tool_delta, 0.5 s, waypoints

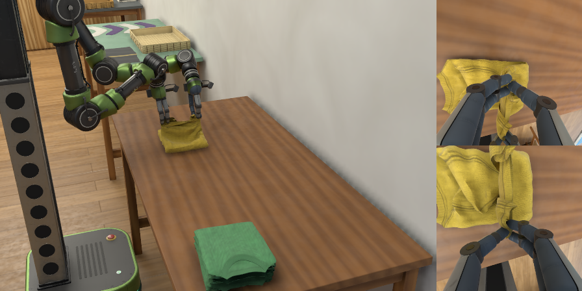R -238 764 1851, 16 96 -22, 30 -26 -92, 0, tips 0 -8 145, 12 5 147, -12 4 147. L -105 763 1894, 9 96 -28, 29 -29 -91, 0, tips 0 6 145, 12 -4 147, -12 -5 146. Base. Camera 876, -1 43 90, 100 3 0

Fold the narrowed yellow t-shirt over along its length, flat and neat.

R501454506486501499500t500515493i500487494m500488494 L505455504486500499501t500485492i500514493m500512495 B500500500
